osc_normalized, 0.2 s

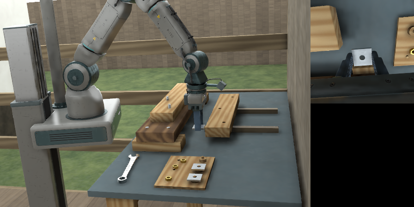R 490 -177 85, 0 0 -100, -24 -97 0, 39. Base. Camera 402 -1550 553, -4 96 -27, 100 2 -8

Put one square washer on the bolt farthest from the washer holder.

[0.009, 0.342, 0.076, 0.000, 0.000, 0.000, 1.00, 0.000, 0.000, 0.000]
